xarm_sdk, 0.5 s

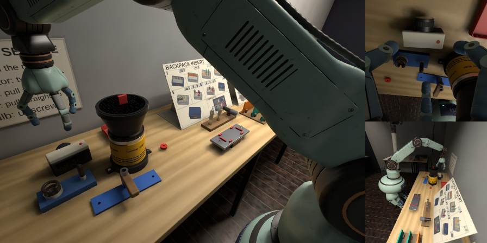R 572 242 999, 0 1 -100, -38 -93 -1, 92, tips 0 -54 147, 47 27 146, -47 27 146. Base. Camera 35 284 1278, 59 -60 -53, -68 -73 7
arm.set_servo_cartesian([572.4, 241.9, 998.7, -179.7, 0.1, -22.2])
arm.set_gripper_position(550)
arm.move_thumb(0.0, -54.3, 146.8)
arm.move_index(46.6, 26.8, 146.4)
arm.move_middle(-46.7, 26.9, 146.4)
base.move(0.0, 0.0, 0.0)

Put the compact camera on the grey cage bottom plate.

arm.set_servo_cartesian([575.2, 248.2, 919.1, -179.4, -0.1, -27.8])
arm.set_gripper_position(552)
arm.move_thumb(0.0, -54.1, 146.8)
arm.move_index(46.9, 26.9, 146.4)
arm.move_middle(-46.9, 27.1, 146.4)
